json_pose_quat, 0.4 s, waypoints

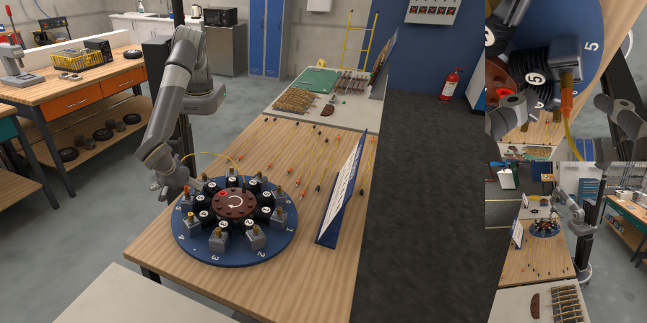R 158 -513 969, 6 49 -87, -99 13 1, 68, tips 0 -47 173, 30 123 159, 0 45 175, -30 124 157. Base. Camera 525 -1292 1644, -16 82 -56, 98 18 0
{"arm": {"position": [0.158, -0.513, 0.969], "rotation": [0.190, -0.636, 0.727, 0.173], "gripper": 0.068, "thumb": [0.000, -0.047, 0.173], "index": [0.030, 0.123, 0.159], "middle": [0.000, 0.045, 0.175], "ring": [-0.030, 0.124, 0.157]}, "base": [0.000, 0.000, 0.000]}

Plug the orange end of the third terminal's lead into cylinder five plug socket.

{"arm": {"position": [0.202, -0.531, 1.029], "rotation": [0.221, -0.657, 0.719, 0.058], "index": [0.030, 0.126, 0.156]}}
